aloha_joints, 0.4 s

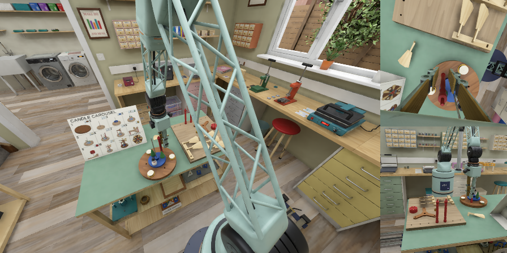R joints -8 35 121 0 24 88, 666 86 106, 0 0 -100, -99 -17 0, 34. Torso joints 180. Base. Camera 56 175 758, 69 -32 -65, -42 -91 0
[-0.133, 0.609, 2.115, 0.001, 0.414, 1.531, 0.19, 0.180, 0.000, 0.000, 0.000]

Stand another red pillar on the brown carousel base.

[-0.002, 0.657, 1.967, 0.003, 0.518, 1.343, 0.19, 0.180, 0.000, 0.000, 0.000]
